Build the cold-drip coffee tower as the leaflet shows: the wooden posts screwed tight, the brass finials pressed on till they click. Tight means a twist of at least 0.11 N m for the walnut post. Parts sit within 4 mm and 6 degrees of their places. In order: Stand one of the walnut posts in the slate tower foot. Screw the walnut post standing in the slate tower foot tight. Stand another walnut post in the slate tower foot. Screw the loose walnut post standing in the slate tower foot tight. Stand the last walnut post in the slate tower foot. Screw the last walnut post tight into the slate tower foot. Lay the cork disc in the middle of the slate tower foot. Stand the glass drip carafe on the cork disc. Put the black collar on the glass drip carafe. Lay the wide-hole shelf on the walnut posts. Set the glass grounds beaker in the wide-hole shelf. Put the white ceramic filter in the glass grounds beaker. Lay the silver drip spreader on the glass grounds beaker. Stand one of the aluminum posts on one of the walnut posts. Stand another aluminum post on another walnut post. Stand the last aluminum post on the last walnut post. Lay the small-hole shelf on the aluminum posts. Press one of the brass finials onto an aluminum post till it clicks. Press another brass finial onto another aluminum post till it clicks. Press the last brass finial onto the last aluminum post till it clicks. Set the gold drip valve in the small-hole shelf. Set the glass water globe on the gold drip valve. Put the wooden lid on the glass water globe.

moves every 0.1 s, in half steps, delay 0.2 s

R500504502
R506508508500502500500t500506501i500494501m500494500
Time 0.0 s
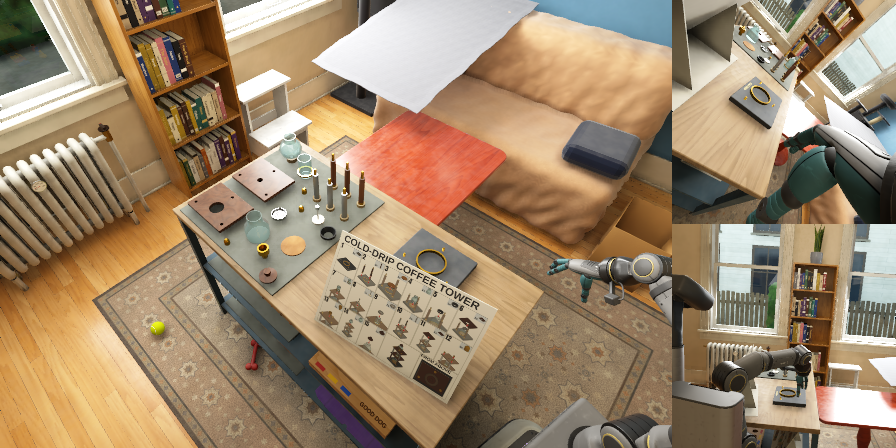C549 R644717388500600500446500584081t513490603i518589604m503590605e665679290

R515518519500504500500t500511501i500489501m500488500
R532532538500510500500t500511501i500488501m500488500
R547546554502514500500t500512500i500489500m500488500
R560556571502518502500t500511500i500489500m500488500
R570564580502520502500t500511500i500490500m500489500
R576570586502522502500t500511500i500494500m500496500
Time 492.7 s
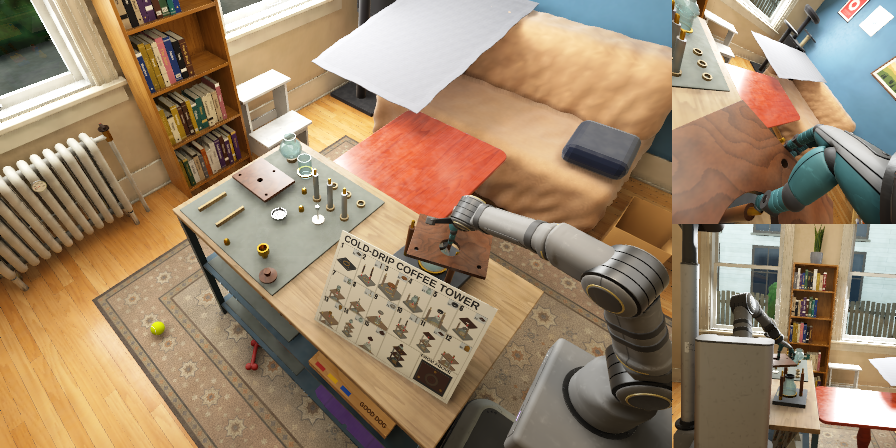C549 R575704422500600500534500594057t513505605i518576607m503575605e606629334

B494521477
B492530467
B492528470
B495515483
hold
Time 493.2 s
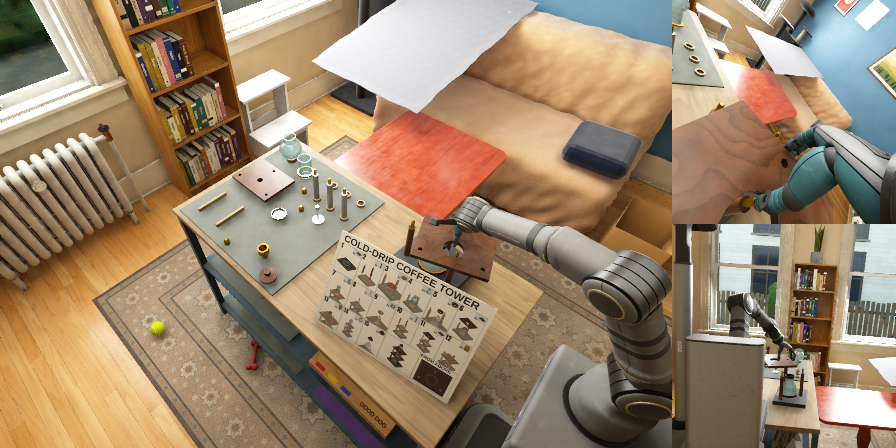C549 R579704418500600500540500592057t513505605i518576607m503575605e604629327

hold
hold
hold
hold
hold
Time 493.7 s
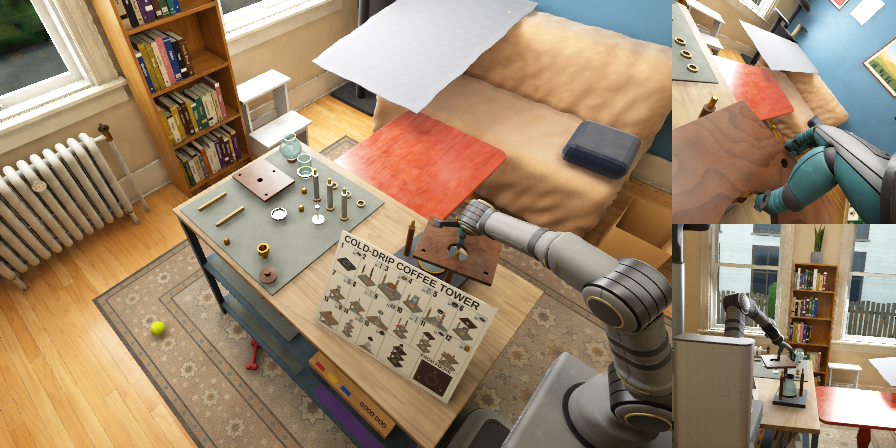C549 R580704417500600500542500591057t513505605i518576607m503575605e604629327

hold
hold
Rt499524497
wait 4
R503502518500506500500
R506500538498514500500
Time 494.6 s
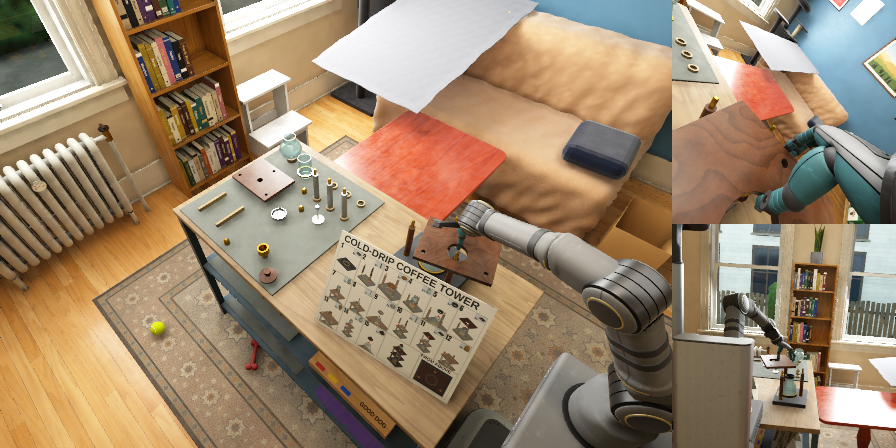C549 R580704417500600500542500591057t513505605i518576607m503575605e604629327

R510500571498526500500
R513500593498534500500
R514506611498540500500
R514516615498542500500
R513536603498538500500
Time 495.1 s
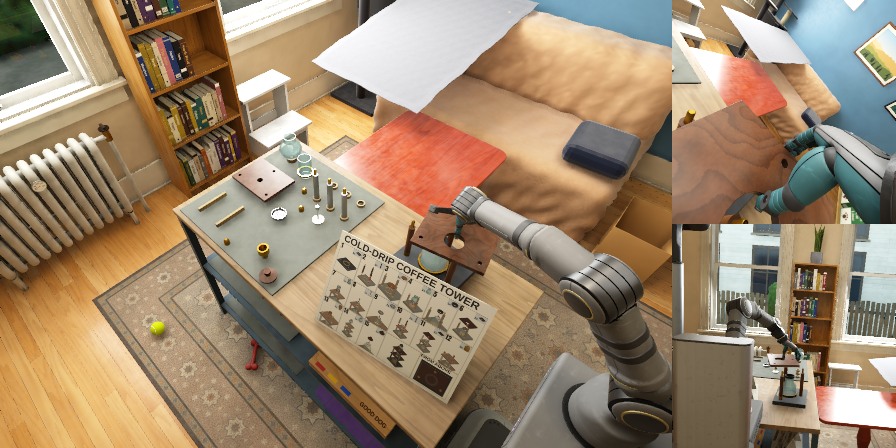C549 R582704430501600499556500583057t513506605i518576607m503575605e598637337

R510552581500532500500
R505556550
R503548524
R502530508
hold
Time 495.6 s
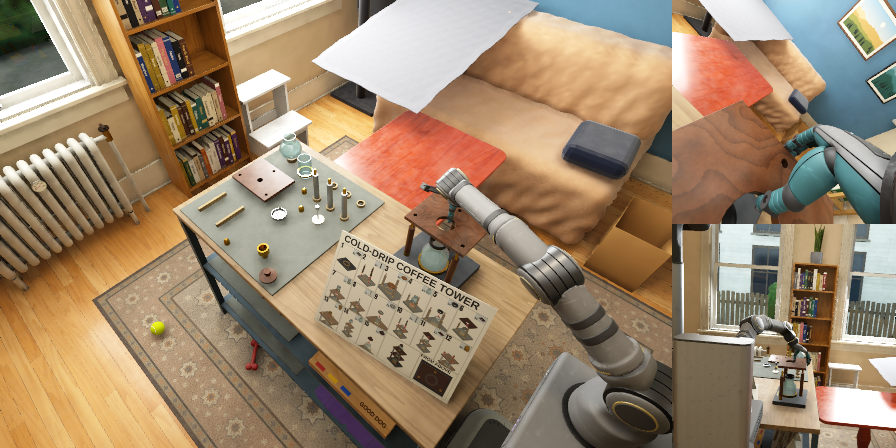C549 R583712445501600498572501570057t513506605i518576607m503575605e595655353

hold
hold
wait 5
R502504500500502502500
R500508500500504500500
R500514500498506500500t501524497
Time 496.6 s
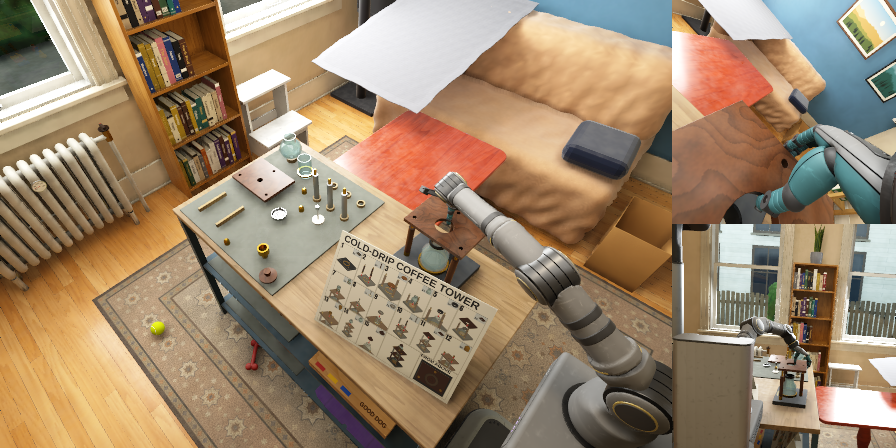C549 R583714445501600499572500570057t513506605i518576607m503575605e595656353

R500516500
R500516500
R500516498
R500516498
R500516498
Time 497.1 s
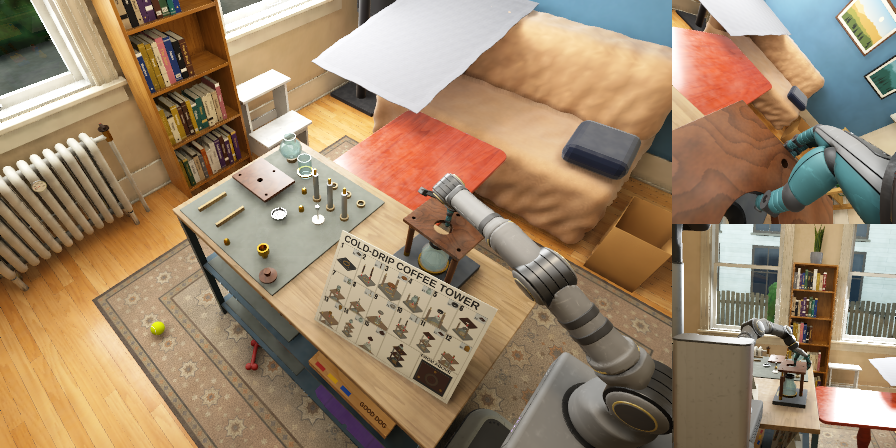C549 R583717445501600498573501568057t513505605i518576607m503575605e594658355

R502516500
R502516500
R500516500
R500516500
R500516500
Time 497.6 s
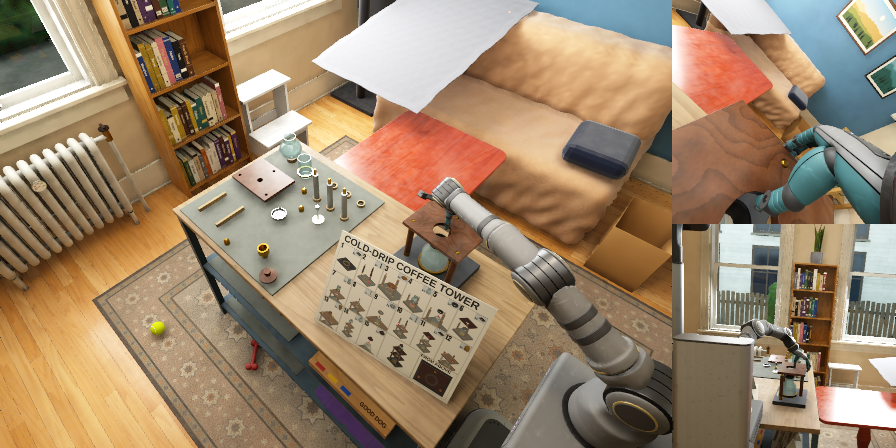C549 R583720445501600498573501568057t513505605i518576607m503575605e594659355

R500516500
R502516500
R500516500
R500512500
R500508500
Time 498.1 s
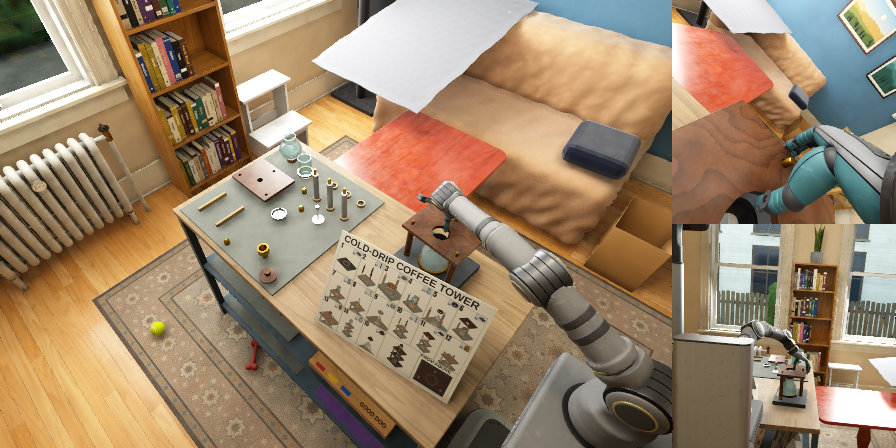C549 R583723445501600498573501568057t513505605i518576607m503575605e594660355

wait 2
R500506500t500512500i500496501m500493500
Rt499500500i500499500m500499500
Rt500499500i500501500m500501500
Rt500499500m500502500
Rt500499500i500501500m500503500
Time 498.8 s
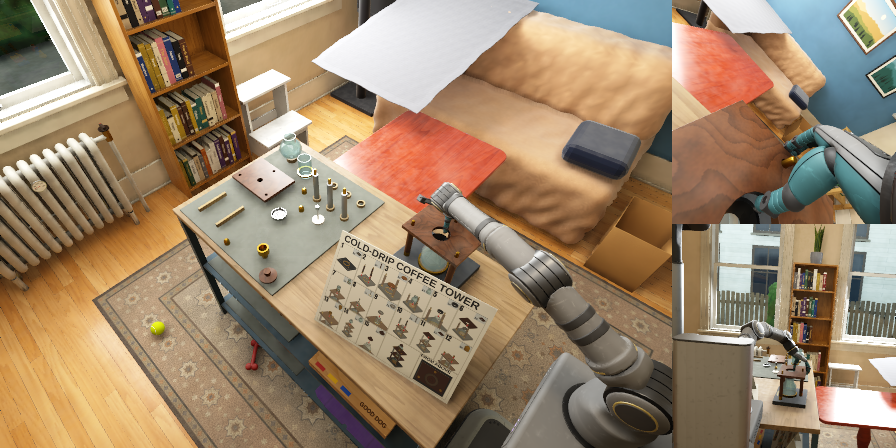C549 R583723445501600498573501568061t513503605i518578607m503575606e593660355

Rt500498500i500502500m500503500
Rt500493500i500505499m500507500
Ri500509498
Ri500510497
Ri500507498
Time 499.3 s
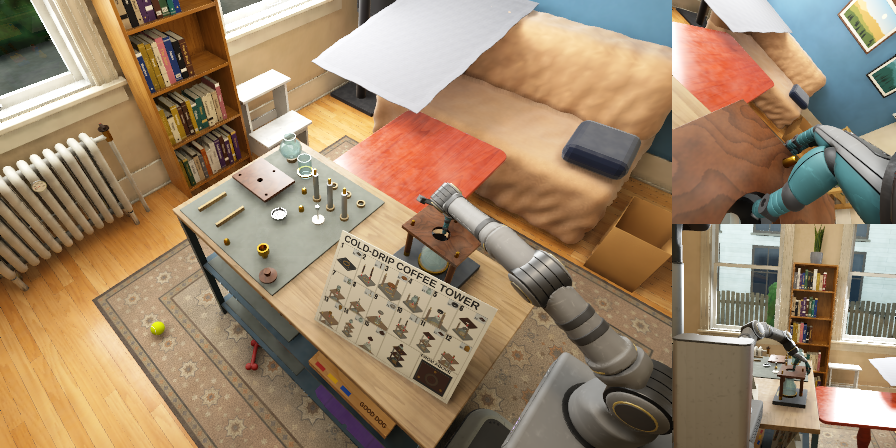C549 R583724445501600498573501568073t513497605i518583606m503582606e593660355

Ri500503499
Ri500499501
R502500500i500497501
Ri500496501
R502494500i500497500
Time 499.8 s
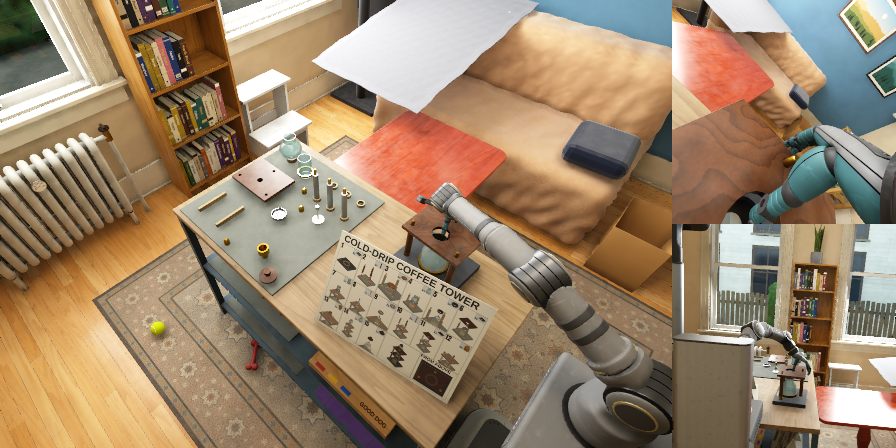C549 R583724445501600498573501568077t513495605i518586605m503584606e593660355

R500482500
R498464500
R496446498502498500500
R485434483502490500500
R462428460502478500500
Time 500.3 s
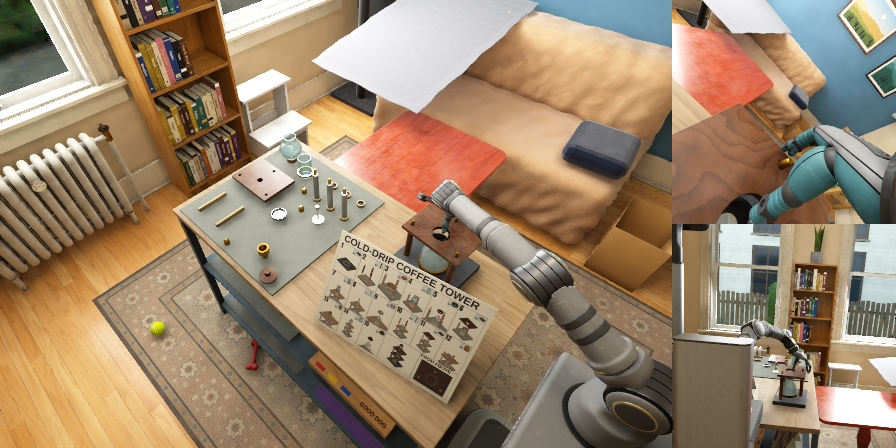C549 R583719445501600498573501568074t513495605i517580607m503584606e594659355

R439426437502466500500
R422428418500458498500
R413434407500454498500
R409440403500450498500
R407444401502450500500
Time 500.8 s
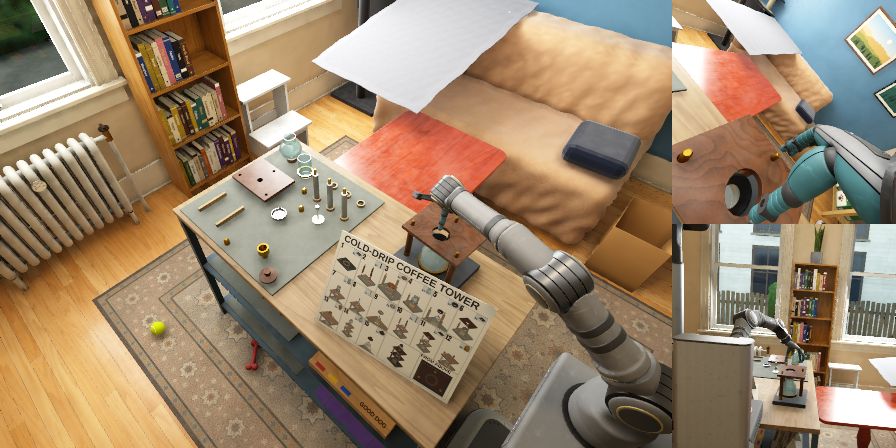C549 R572704434501600500557499582074t513495605i517580607m503584606e593645342

R405450401502450500500
R405454399502452500500
R403460399500452500500
R403464397500452500500
R401470397500452500500
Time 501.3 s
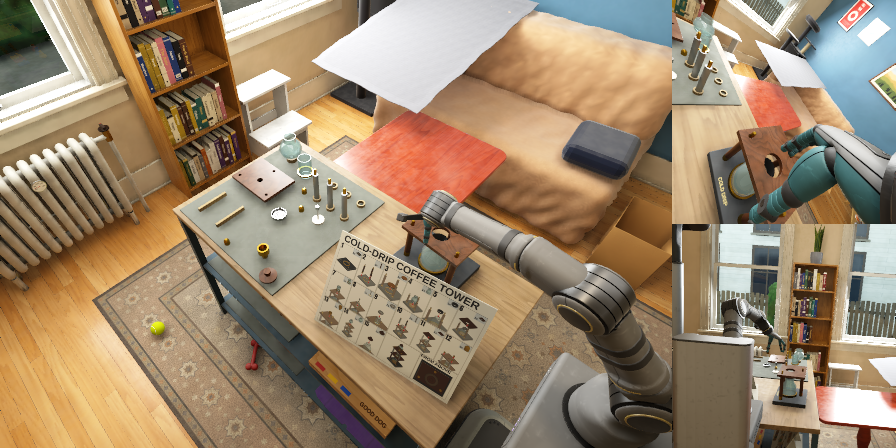C549 R553694414501600502526498596074t513495605i517580607m503584606e597634327

R401472397502452500500
R401474397502452500500
R401472397502452500500
R401474395502452500500
R401474395502452502500
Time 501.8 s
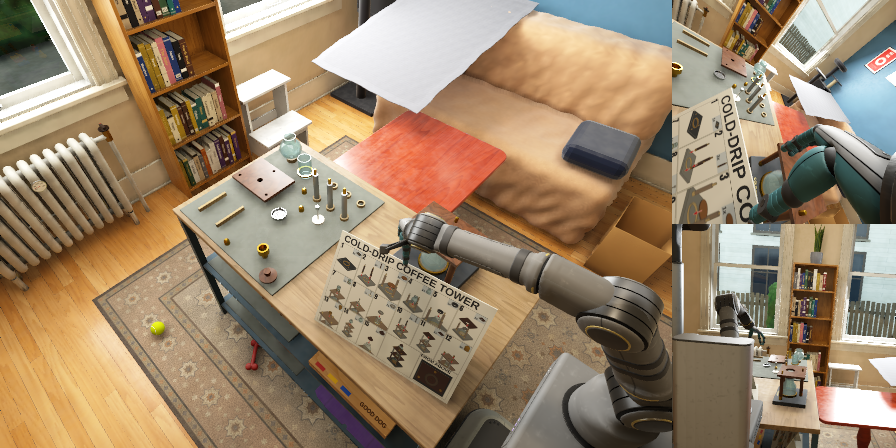C549 R533688393501600504494496600074t513495605i517580607m503584606e599630319

R401476395500452502500
R403476395500452502500
R403476395500452500500
R407478399502454502500
R415480408502458502500
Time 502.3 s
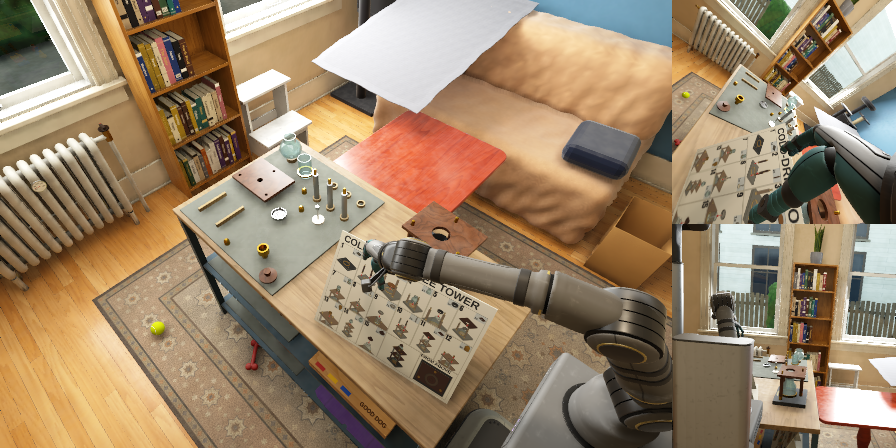C549 R513682372499600505462495592074t513495605i517580607m503584606e598630315

R432484424502466502500
R449488443500474502500
R470492466500484502500
R485496483
hold
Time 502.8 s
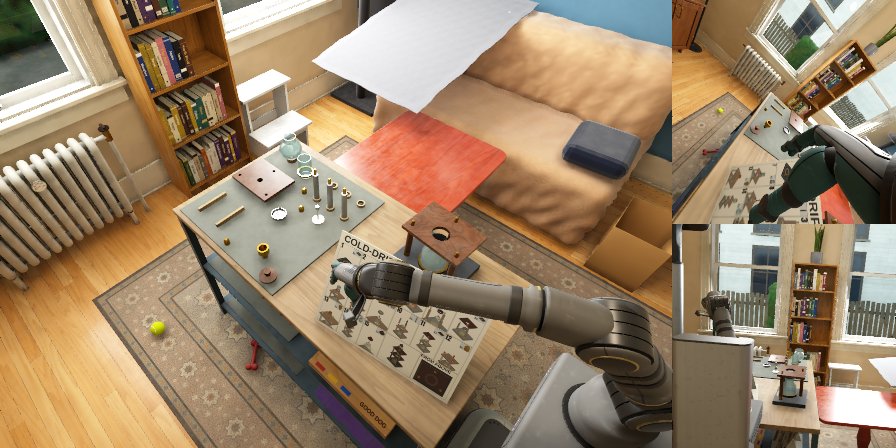C549 R500679357497600505442494581074t513495605i517580607m503584606e594633313

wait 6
R502502504
hold
hold
B499504500
B498514500
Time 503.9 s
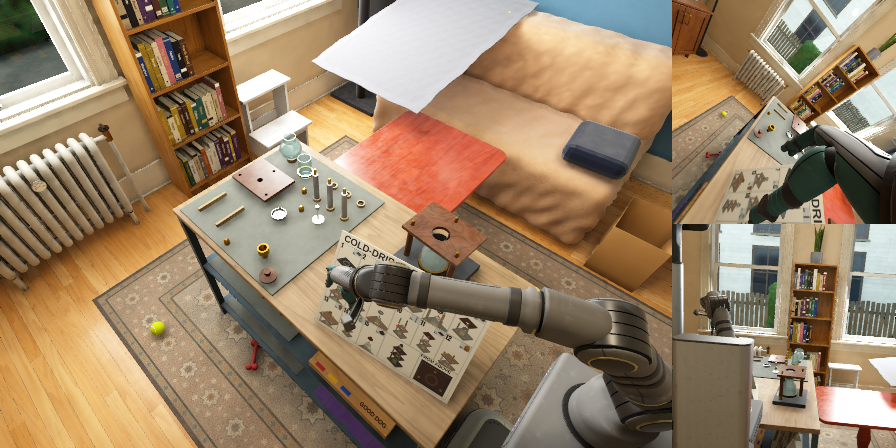C549 R499678357497600505441494580074t513495605i517580607m503584606e594633313

B496530500
R498504496 B494545500
B492555501
B491560501
B491559501
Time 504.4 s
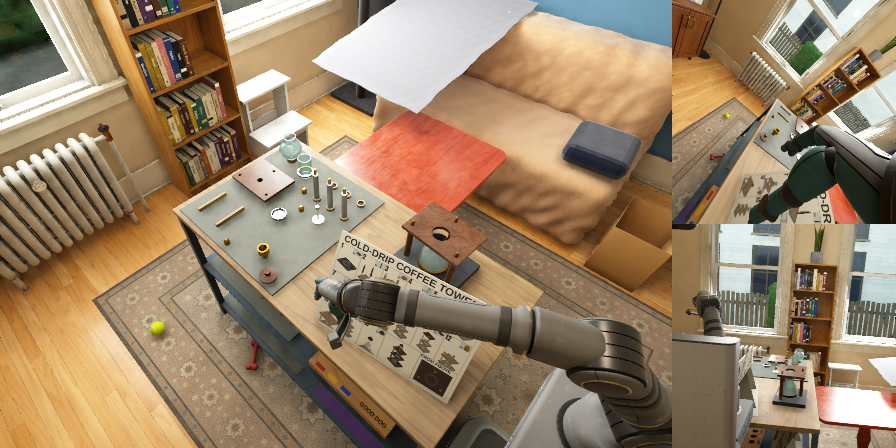C549 R490678344496600505441494580074t513495605i517580607m503584606e585633300

B492553500
B494542500
B496527500
B498512499
B499505494
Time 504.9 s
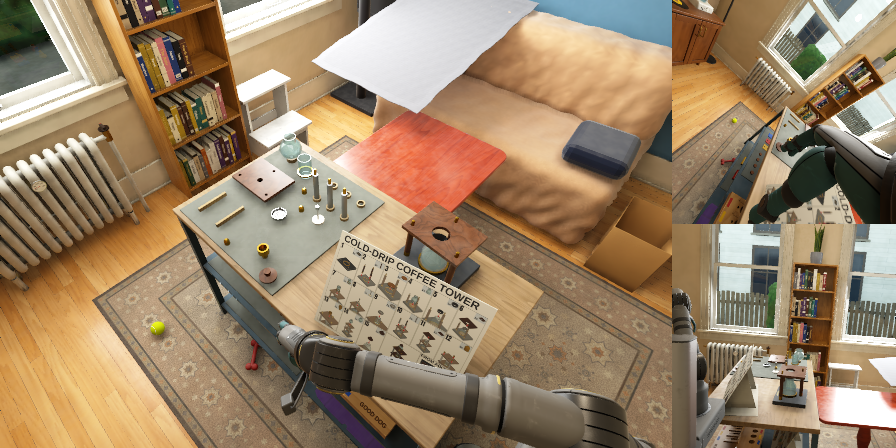C549 R475678323497600505441494580074t513495605i517580607m503584606e571633281

B499508486
B498515476
B497521465
B496527456
B496532447
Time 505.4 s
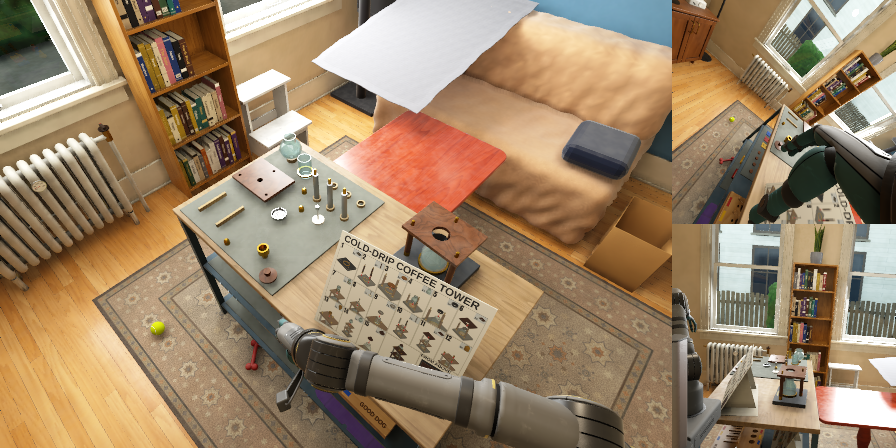C549 R476678328497600505446494584074t513495605i517580607m503584606e568633279

B495537440
B495542432
B495546426
B496549421
B495551417
